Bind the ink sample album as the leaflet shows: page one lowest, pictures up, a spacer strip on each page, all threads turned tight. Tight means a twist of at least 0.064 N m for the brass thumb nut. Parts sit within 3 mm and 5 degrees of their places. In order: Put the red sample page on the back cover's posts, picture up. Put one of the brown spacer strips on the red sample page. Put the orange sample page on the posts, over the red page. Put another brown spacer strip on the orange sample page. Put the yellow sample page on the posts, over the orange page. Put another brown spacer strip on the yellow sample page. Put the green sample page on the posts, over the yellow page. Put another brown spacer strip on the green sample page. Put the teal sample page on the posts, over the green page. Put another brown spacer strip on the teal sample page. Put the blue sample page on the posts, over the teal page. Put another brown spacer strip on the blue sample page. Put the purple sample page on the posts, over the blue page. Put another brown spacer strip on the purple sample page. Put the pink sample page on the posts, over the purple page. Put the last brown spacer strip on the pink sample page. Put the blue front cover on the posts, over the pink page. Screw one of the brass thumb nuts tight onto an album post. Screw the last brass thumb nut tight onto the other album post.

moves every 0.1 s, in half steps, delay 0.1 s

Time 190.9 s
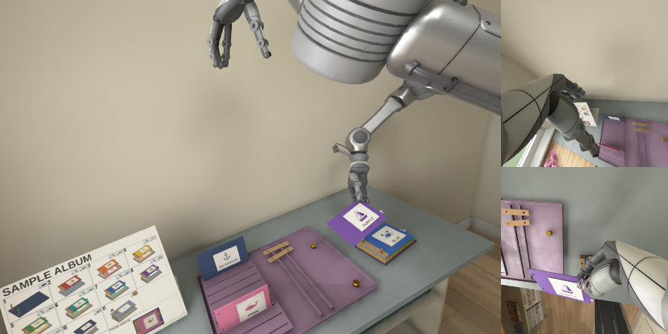C523 R578629439482537409503593537000t518544634i524557635m506557635r489553631e662548496 L498497405500600500587500451103t509510633i525388635m506387635r489387631e529494317

R580542527475502484500t499517494
R566538521480500487500t499517493
R557534517482500488500t499517493
R545532512487500491500t499517493
R534528509490500495500t499517493
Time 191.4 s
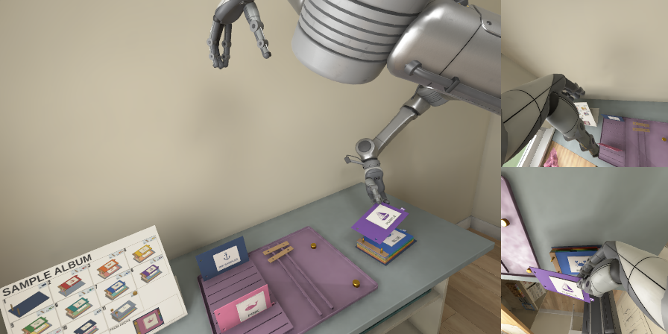C523 R598640446485518403516597515000t518544634i524557635m506557635r489553631e674556495 L498497405500600500587500451103t509510633i525388635m506387635r489387631e529494317

R520524505493500496500t498517493
R511518501t498517493
R506512498t498517493
R501506496t498517493
Rt498517493
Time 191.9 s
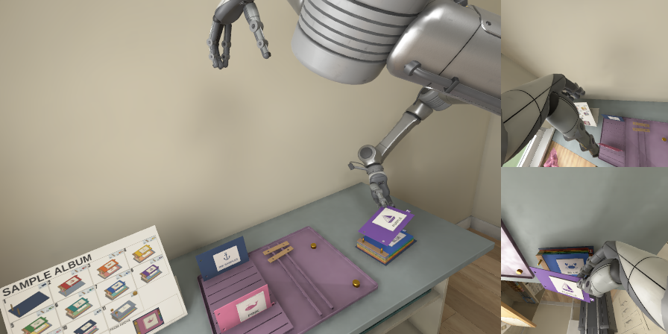C523 R603646448485513402520598510000t518544634i524557635m506557635r489553631e676560494 L498497405500600500587500451103t509510633i525388635m506387635r489387631e529494317

Rt498517493
R501498498t498517493
Rt497517493
Rt497517493
Rt497517493
R499498496t497517493
Rt497517493
R499498496t497517494i499490496m500495498
Rt497517493
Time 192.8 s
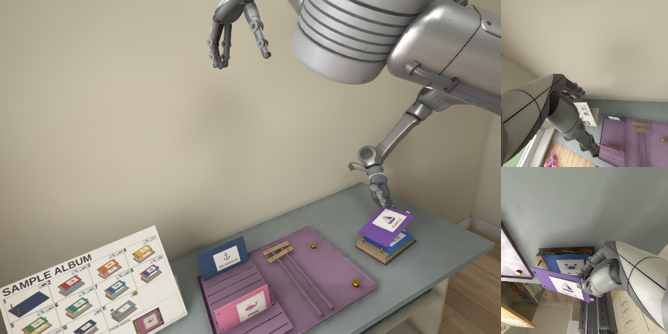C523 R603647448485513402520597510000t518544634i524557635m506557635r489553631e675560494 L498497405500600500587500451103t509510633i525388635m506387635r489387631e529494317

Rt496517493
Rt496517493m500494497
R501502496t496516493
R501508496500502500500t496516493
R501514496501502502500t496517493
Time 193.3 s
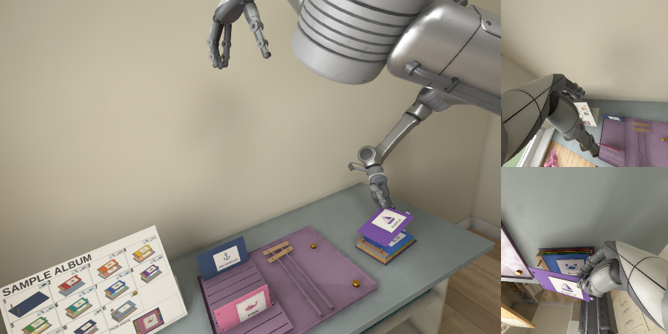C523 R603647448485513402520597510000t518544634i525557635m507557635r489553631e675561494 L498497405500600500587500451103t509510633i525388635m506387635r489387631e529494317

R501518496t496517493
R501520496t496517493
R501516498t496516493e487510499
R499514498t496516493
R499514498t496516493
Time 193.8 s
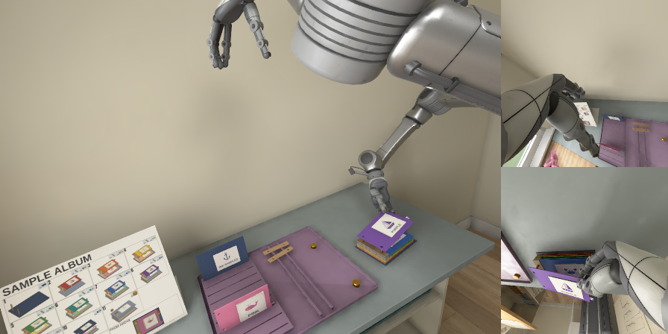C523 R603652447484513402519598510000t518544634i525557635m507557635r489553631e674564494 L498497405500600500587500451103t509510633i525388635m506387635r489387631e529494317

R501514498502502499500t496517493i498491496
R501510498t496517494
Rt496517493
R501500496t496517493
Rt496516493
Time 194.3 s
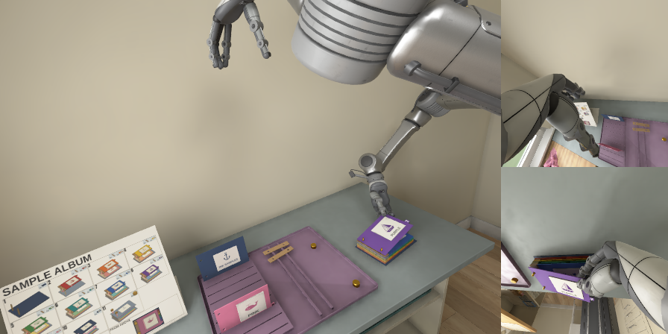C523 R602655448484514402519598510000t517544634i524557635m507557635r489553631e673566494 L498497405500600500587500451103t509510633i525388635m506387635r489387631e529494317

Rt495516493
Rt495516494
Rt495516494
Rt497508497i499495498m500497499
Rt500500499i500501500m500500501
Rt500499500m500501500r500501500
hold
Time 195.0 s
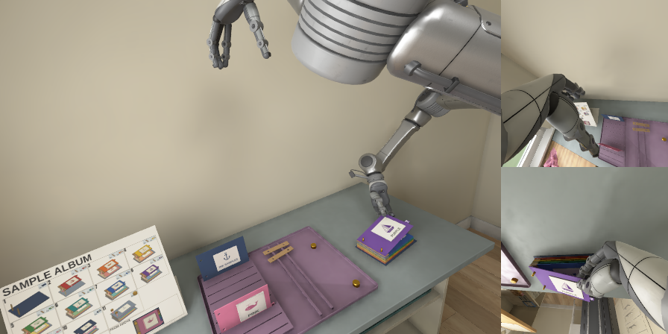C523 R602655447484514402519598511000t517543634i524558635m507557636r489553631e673566494 L498497405500600500587500451103t509510633i525388635m506387635r489387631e529494317

Rt500500499i500501500m500501499r500502500
Rt500499500m500502500r500502500
Rt499495500i500506500m500505500r500506500
Rt499491501i500509500m500509500r500508500
Rt498490500i500510500m500510500r500513500
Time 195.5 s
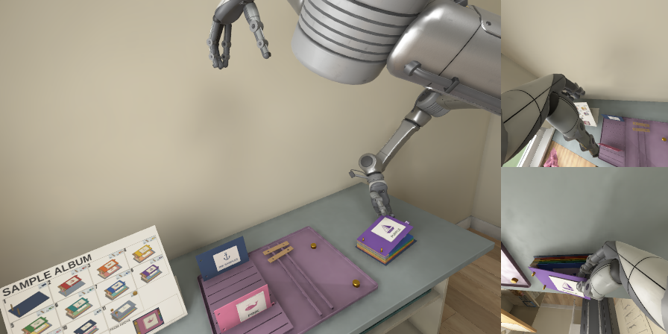C523 R602655447484514402519598510011t516537634i524564635m507564635r489559631e673566494 L498497405500600500587500451103t509510633i525388635m506387635r489387631e529494317

Rt499494500r500512500
hold
hold
hold
hold
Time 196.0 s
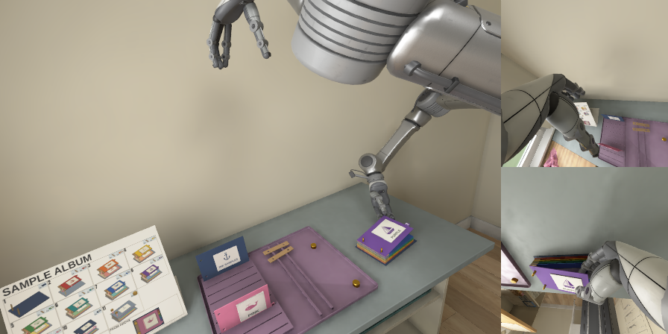C523 R602655447484514402519598510024t515531634i524571635m507571635r489571631e673566494 L498497405500600500587500451103t509510633i525388635m506387635r489387631e529494317

R501498496503498497500
R500498494509498495500
R499496490514498492500
R499496488520496488500
R499496488524494483500
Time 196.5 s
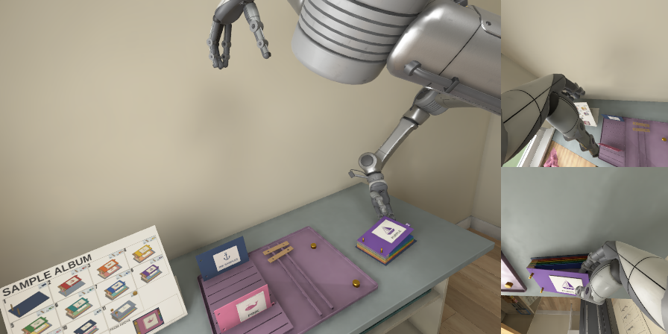C523 R602655446486522403523596518024t515531634i524571635m507571635r489571631e672564494 L498497405500600500587500451103t509510633i525388635m506387635r489387631e529494317

R499496488526494482500
R505496488527494484500
R516496489525494485500
R524496491520494490500
R531498493514494498500
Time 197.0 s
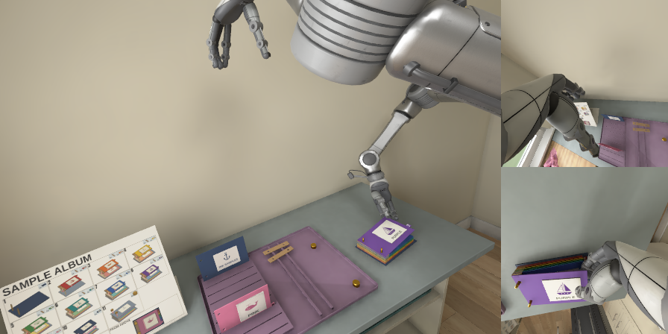C523 R605656444495544410535585540024t515531634i524571635m507571635r489571631e664556495 L498497405500600500587500451103t509510633i525388635m506387635r489387631e529494317

R536494494510494507500e521476502
R536482494505496517500e540470501
R526466495502496520500e546470499
R508448498502496516500
R477444498509494510500
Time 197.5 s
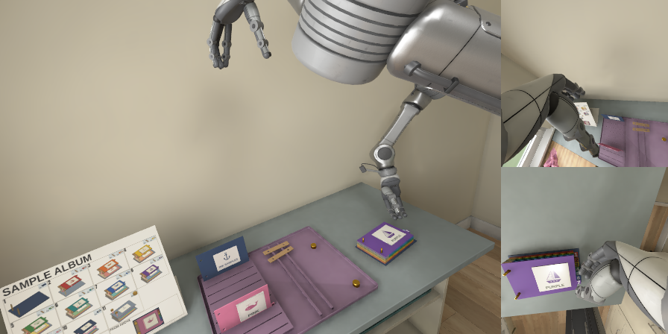C523 R612650444493549413522586547024t515531634i525571635m507571635r489571631e674546495 L498497405500600500587500451103t509510633i525388635m506387635r489387631e529495317

R439454499517490508500
R408474497524484506500
R387490497531482506500
R376498496533482507500
R376502496536480509500e361498479
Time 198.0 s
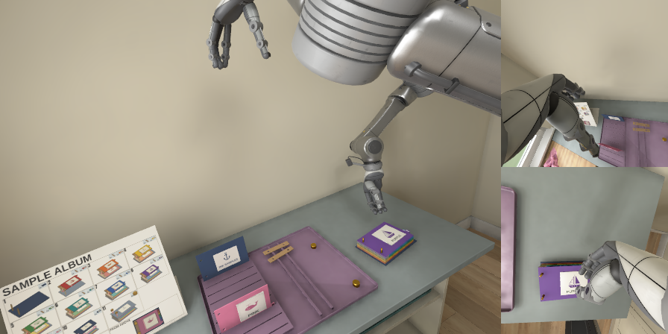C523 R591644444499565424511576564024t515531634i525571635m507571635r489571631e659544495 L497497405500600500587500451103t509510633i525388635m506387635r489387631e529495317

R378502495536480509500
R376502496536480509500
R376502494536482509500
R376502494538482508500
R378504495538480508500
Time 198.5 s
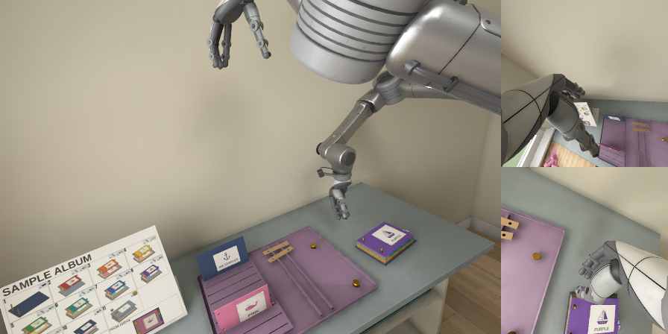C523 R559646444505585447492553585024t515531634i525571635m507571635r489571631e626543487 L498497405500600500587500451103t509510633i525388635m506387635r489387631e528494317

R378504495538480510500
R378504495536480510500
R379504493536482510500e398508413
R382506494536482510500e404516405 Le502504508
R382506494536482509500
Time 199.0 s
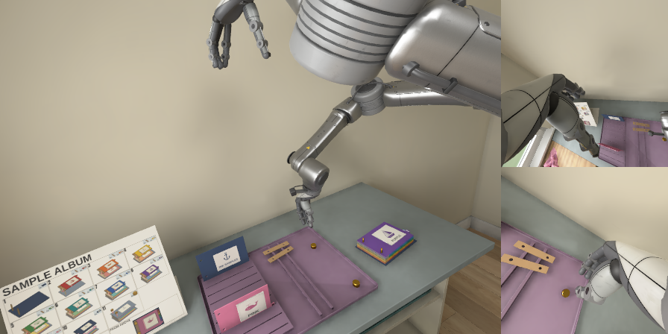C523 R526648444504597478473523593024t515531634i525571635m507571635r489571631e598545467 L498497405500600500587500451103t509510633i525388635m506387635r489387631e529494317

R399516496531484508500
R424528497525486507500
R454536499516492506500
R481534499510496505500
R498524499
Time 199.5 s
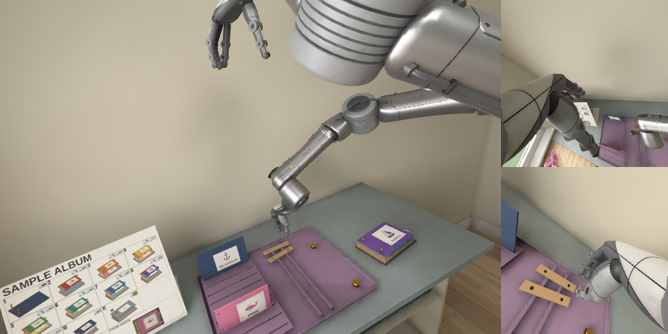C523 R505655444501600499461502592024t515531634i525571635m507571635r489571631e583553447 L497497405500600500587500451103t509510633i525388635m506387635r489387631e529494317

hold
hold
hold
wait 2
R502500501
R505500503
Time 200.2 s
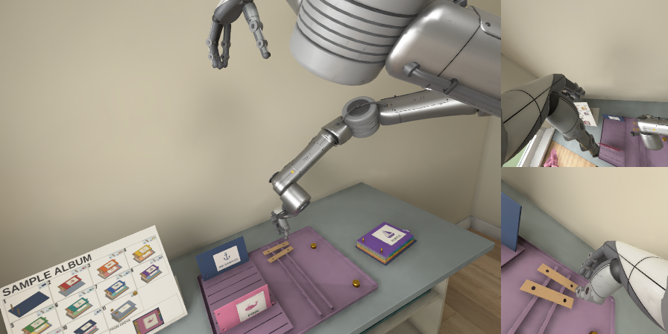C523 R504657444500600500461500592024t515531634i525571635m507571635r489571631e582556445 L497497405500600500587500451103t509510633i525388635m506387635r489387631e529494317

hold
hold
hold
R502506499
R502516501
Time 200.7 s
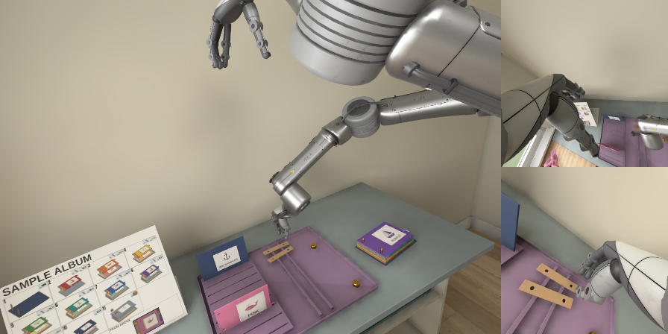C523 R505657445500600500461500592024t515531634i525571635m507571635r489571631e582556445 L498497405500600500587500451103t509510633i525388635m506387635r489387631e529494317

R502526501
R503532503
R502530501500500500500
R504524499
R502514499
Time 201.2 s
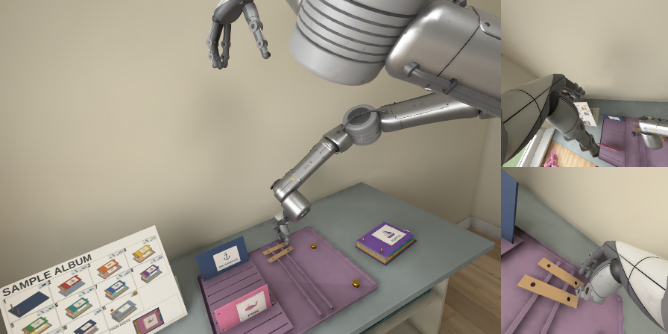C523 R505665445500600500461500592024t515531634i525571635m507571635r489571631e582562443 L497497405500600500587500451103t509510633i525388635m506387635r489387631e529494317

R502508499
R503502497
R507500494
R506498492
R504498493
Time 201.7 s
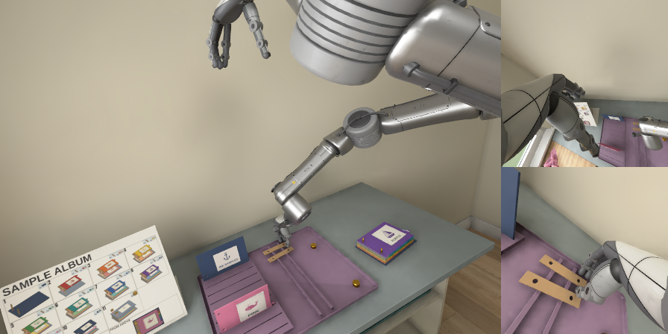C523 R505667445500600500461500592024t515531634i525571635m507571635r489571631e582564442 L498497405500600500587500451103t509510633i525388635m506387635r489387631e529494317

hold
R503498497
R504500499
R504504499
R504506499
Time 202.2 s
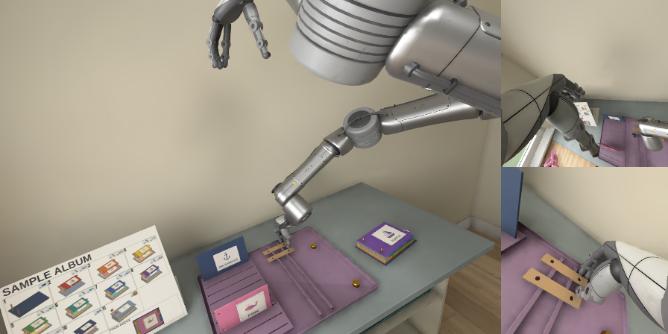C523 R505667444500600500461500592024t515531634i525571635m507571635r489571631e582564442 L498497405500600500587500451103t509510633i525388635m506387635r489387631e529494317

R504506499
hold
hold
R502500499
Rt500499500m499500500
